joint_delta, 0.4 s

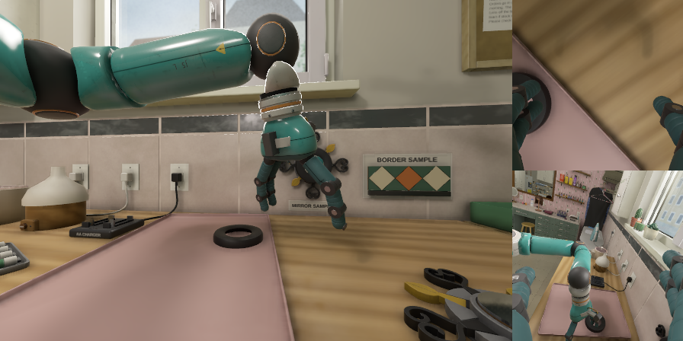R joints 84 62 17 94 130 -85 56, 427 -204 1333, 5 100 -7, 95 -2 32, 126, tips 0 -75 146, 12 74 147, -12 74 147. L joints 110 43 -65 109 -102 87 -41, 488 -25 938, 29 -17 -94, -65 -76 -6, 116, tips 0 67 145, 12 -66 147, -12 -66 147. Torso joints 401. Base. Head 6 0. Camera 188 10 1001, 99 11 0, 11 -99 0

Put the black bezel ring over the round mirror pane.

L486563492387564535322499t500500499i500500500m500500500 B500500500
